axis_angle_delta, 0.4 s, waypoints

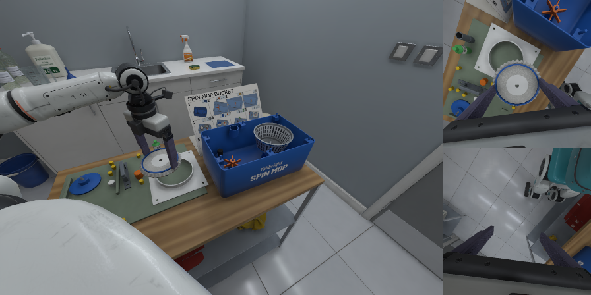R 301 -301 322, 0 0 -100, 0 100 0, 128. L 348 446 191, 0 0 -100, 9 -100 0, 120. Base. Head 34 40. Camera 140 48 570, 63 43 -65, 56 -83 0

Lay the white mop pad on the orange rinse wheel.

right position: 0.0 0.0 0.0
left position: 8.1 -5.2 3.4; rotation: 0.03 -0.01 -1.00 6.1; gripper: 11.4
base: 0.0 0.0 0.0
